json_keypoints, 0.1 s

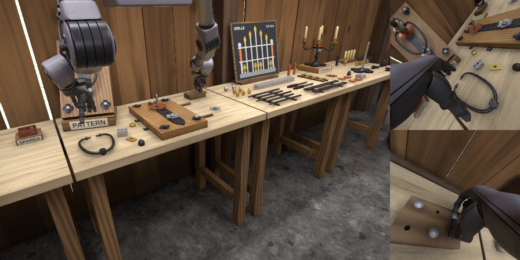R 525 -517 850, 6 -1 -100, 97 -25 6, 6, tips 16 30 108, 22 59 110, 5 43 74, -11 40 66, -27 38 59. L 160 220 973, 0 0 -100, -88 48 0, 96, tips 15 12 123, 26 -105 124, 5 -106 125, -16 -106 122, -40 -102 103. Base. Camera -821 331 1323, 77 -47 -43, -53 -85 -3
{"right": {"points": [518.0, -516.2, 969.9, 511.9, -513.6, 849.3, 537.4, -520.3, 850.8], "thumb": [15.7, 29.6, 108.0], "index": [21.9, 58.8, 110.0], "middle": [5.0, 43.4, 74.3], "ring": [-11.3, 40.0, 66.2], "little": [-27.1, 37.7, 59.4]}, "left": {"points": [160.0, 219.7, 1093.4, 109.3, 247.6, 973.4, 211.0, 192.0, 973.5], "thumb": [15.0, 12.0, 123.1], "index": [25.9, -105.4, 124.4], "middle": [5.0, -106.2, 125.3], "ring": [-16.1, -106.3, 121.7], "little": [-39.7, -102.0, 103.2]}, "base": [0.0, 0.0, 0.000]}

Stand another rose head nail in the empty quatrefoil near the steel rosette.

{"right": {"points": [517.0, -516.0, 972.9, 514.0, -514.4, 852.5, 533.3, -519.4, 853.6], "thumb": [16.7, 39.6, 104.1], "index": [20.9, 49.8, 104.0], "middle": [5.0, 43.4, 71.3], "ring": [-11.3, 40.0, 63.2], "little": [-27.1, 37.7, 56.4]}, "left": {"points": [159.9, 219.9, 1093.6, 109.2, 247.7, 973.5, 211.0, 192.1, 973.6]}, "base": [-0.1, 0.1, 0.000]}
